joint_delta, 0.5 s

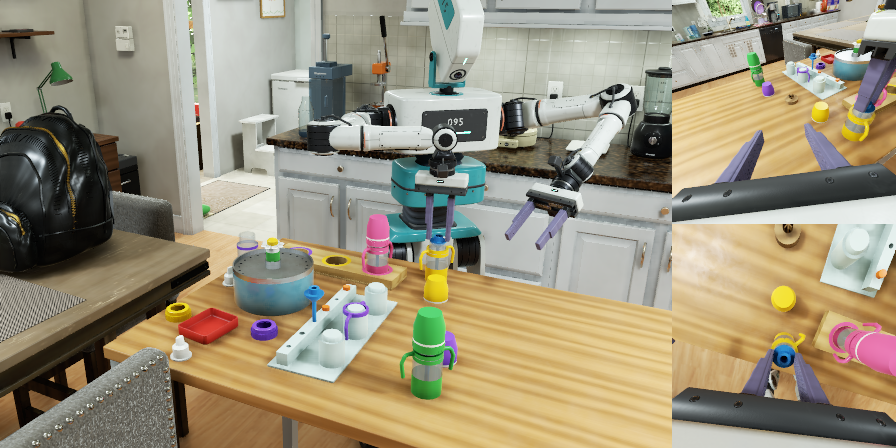R joints 95 39 -91 113 -85 91 104, 405 -141 129, 0 0 -100, -51 -86 0, 37. L joints 112 41 -131 107 -29 5 -54, 544 28 156, 40 -75 -53, -88 -47 0, 75. Torso joints 394. Base. Camera 1865 -760 715, -92 22 -33, 23 97 0

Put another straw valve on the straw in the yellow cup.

R519549518491522528445493 L501499499500500499500500 B500500500
